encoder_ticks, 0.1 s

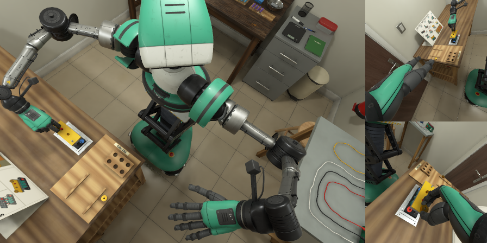R joints 106 63 -109 84 -47 75 97, 485 -284 954, -3 0 -100, -8 100 0, 15, tips 15 33 124, 23 62 125, 6 65 125, -10 43 56, -22 42 51. L joints 51 96 -7 101 125 -98 -12, 342 387 1223, -17 -9 -98, -79 61 8, 49, tips 69 -87 87, 34 -146 93, 6 -157 98, -23 -147 95, -49 -123 82. Torso joints 260. Base. Camera 439 268 1798, -39 -15 -91, -62 77 14
3258,2761,808,2998,1517,2900,3154,15,15,33,124,23,62,125,6,65,125,-10,43,56,-22,42,51,2629,3141,1972,3202,3467,928,1907,49,69,-87,87,34,-146,93,6,-157,98,-23,-147,95,-49,-123,82,260,0,0,2048

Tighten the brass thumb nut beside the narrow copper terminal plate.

3325,2868,749,3154,1415,2694,3473,0,17,54,116,22,52,122,6,54,121,-10,42,56,-21,41,51,2624,3137,1980,3202,3463,925,1909,49,69,-88,87,34,-146,93,5,-157,98,-23,-148,93,-48,-124,83,260,0,0,2048
